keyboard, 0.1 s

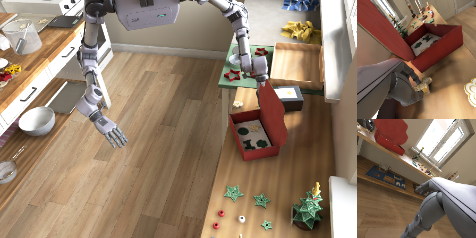R -412 1094 994, 20 97 -16, 74 -26 -61, 96, tips 15 -12 123, 26 105 124, 5 106 125, -16 106 122, -40 102 103. L 317 1114 1166, 0 100 -2, -17 2 99, 6, tips 15 -33 124, 22 -63 126, 5 -44 72, -11 -40 64, -27 -38 58. Base. Camera 1138, -7 70 71, 99 10 0

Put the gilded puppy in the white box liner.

L> r9 w8 q3 x2
